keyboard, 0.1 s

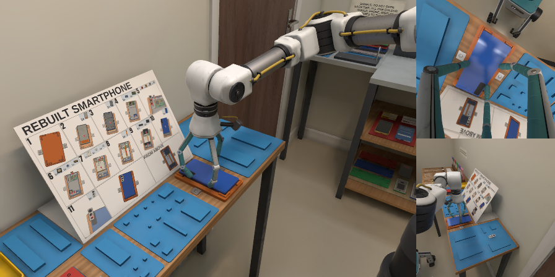R -3 584 716, 0 100 0, -58 0 -82, 76, tips 0 -50 199, 34 24 199, -34 24 199. Base. Camera 612, 1 54 84, 100 -1 0

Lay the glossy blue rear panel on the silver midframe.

> z17 thumb 0 -6 0 index 6 4 1 middle -6 4 1
